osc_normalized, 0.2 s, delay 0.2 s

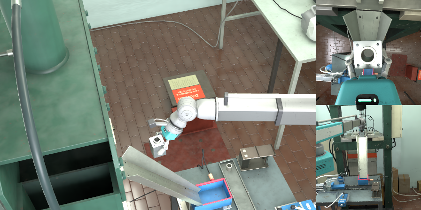R 855 478 1227, 38 47 -80, 78 -62 1, 48. Camera 324 1242 2459, 38 -56 -74, -86 -51 -5

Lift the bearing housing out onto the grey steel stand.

[-0.206, -0.295, -0.001, -0.003, 0.011, 0.233, -0.09]
